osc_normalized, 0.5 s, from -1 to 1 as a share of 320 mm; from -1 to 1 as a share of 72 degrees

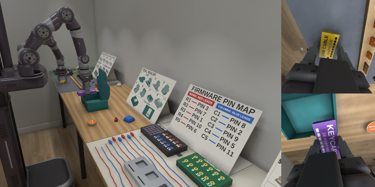R 371 -168 947, 0 0 -100, 0 -100 0, 55. L 326 616 832, 0 0 -100, 93 -37 0, 60. Base. Camera 63 -1483 1396, 46 82 -34, 88 -48 1

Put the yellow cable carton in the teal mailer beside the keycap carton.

[0.000, 0.000, 0.000, 0.000, 0.000, 0.000, -0.08, 0.000, -0.001, -0.040, -0.001, 0.001, -0.002, -0.28, 0.000, 0.000, 0.000]
